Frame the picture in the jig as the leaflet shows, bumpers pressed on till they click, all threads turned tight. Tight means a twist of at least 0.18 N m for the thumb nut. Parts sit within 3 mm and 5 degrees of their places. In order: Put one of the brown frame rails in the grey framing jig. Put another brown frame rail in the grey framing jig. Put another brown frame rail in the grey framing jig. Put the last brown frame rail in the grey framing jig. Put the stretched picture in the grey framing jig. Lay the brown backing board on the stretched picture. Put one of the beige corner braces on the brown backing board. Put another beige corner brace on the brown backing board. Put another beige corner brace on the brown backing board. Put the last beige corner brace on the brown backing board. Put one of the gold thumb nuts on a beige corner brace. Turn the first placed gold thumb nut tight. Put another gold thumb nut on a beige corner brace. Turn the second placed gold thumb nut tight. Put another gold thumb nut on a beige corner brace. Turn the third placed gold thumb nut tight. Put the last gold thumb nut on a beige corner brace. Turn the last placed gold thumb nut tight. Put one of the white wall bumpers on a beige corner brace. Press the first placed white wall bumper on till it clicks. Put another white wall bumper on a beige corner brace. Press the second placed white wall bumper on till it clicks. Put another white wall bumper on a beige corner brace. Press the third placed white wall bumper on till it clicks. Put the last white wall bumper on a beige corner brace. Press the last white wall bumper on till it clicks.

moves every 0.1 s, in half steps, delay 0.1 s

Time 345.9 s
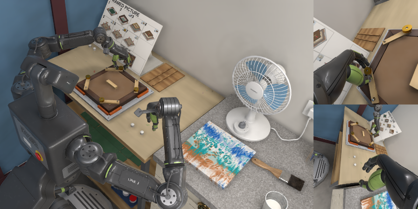C544 R520747476500600499473501596031t515524624i523570625m506570625r490541566l479539559e536738390 L480781605499600499407499463028t515474624i524432625m506432625r490460566l478461560e383741583

L500498500501406498500
L500498500500400500500
L500498500500396500500
L500498500500394500500e586482492
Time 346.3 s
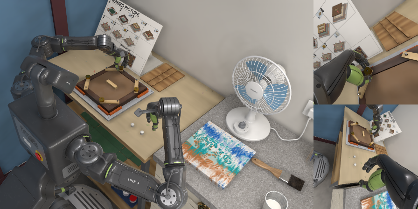C544 R520747476500600499473501596031t515524624i523570625m506570625r490541566l479539559e536738390 L480781605500600499455499411028t515474624i524432625m506432625r490460566l478461560e393739583

L498498499500400500500t500496500i500504500m500505500
L497496498500418503500
L497496498500450503500t500496500i500505500m500505500
L497500498499498502500t500501500i500505500m500502500
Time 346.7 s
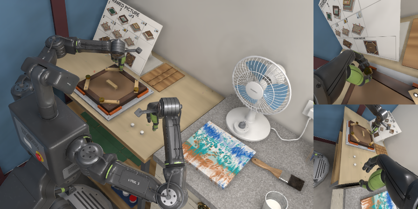C544 R520747475500600499473501596031t515524624i523570625m506570625r490541566l479539559e536738391 L480780605500600500518500402022t515472624i524436625m506435625r490460566l478461560e408737581

L498500499499542502500i500505500m500500499
L497500500499576502500t500499500i499500500m500501500e432498512
L498500499498598499500t500493499i499502499m500503499r500499499l501500499
L497498498498604499500t501489497i499504498m500506498r500500497l501500497
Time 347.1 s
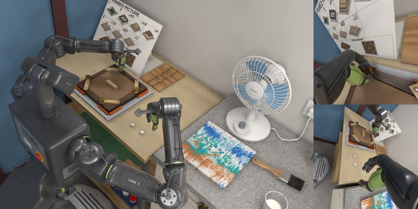C544 R520747475500600499473501596031t515524624i523570625m506570625r490541566l479539559e536738390 L480781605499600500481500402021t515472624i524438626m506436625r490460566l478461560e396738583

L496498499498604499500t500487497i499506498m499507498
L497498500498600499500i499506498r500500497l501500497
L497498500500596497500i499507498r500500497l501499497e460510499
L497498500500592497500r500500497
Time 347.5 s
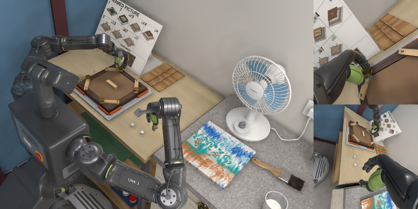C544 R520747476500600499473501596031t515524624i523570625m506570625r490541566l479539559e536738390 L480781605499600499424498435018t516470624i524438625m506437625r490460563l479461557e386741583

L499498502501590498500i499506498r500500497l500500498
L498498503498590499500t499488496r500500497l500500498
L498498503498590499500
L499498502498594499500
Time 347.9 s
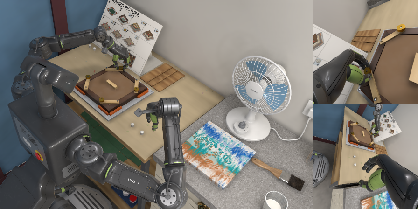C544 R520747475500600499473501596031t515524624i523570625m506570625r490541566l479539559e536737390 L480781605499600500400499496018t516470624i524439625m506438625r491460559l479461553e386744583

L499498502498598499500r499499499l500499499
L499498502498596499500
L500498500500580500500
L500496500500558500500t497488497r500499499l500499499
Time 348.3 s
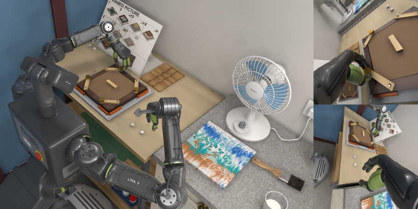C544 R520747475500600499473501596031t515524624i523570625m506570625r490541566l479539559e536737390 L480781605499600500421500562018t516470624i524438625m506438625r490460558l479460552e403745582

L500496500500532500500
hold
Lr500499499
hold
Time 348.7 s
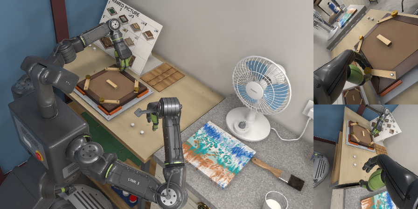C544 R520747475500600499473501596031t515524624i523570625m506570625r490541566l479539559e536737390 L480781605499600500441500580018t516470624i524438625m506438625r490459557l478459551e414743579

L501498498500498500500t497492498i499504499m500504498
L501496498500488500500t499498500i500501500m500501500
L500496500500476500500t500501500i500499500m500499500r500501501
Re500502500 L498496499498466499500t500503500i500496500m500496500e450504514
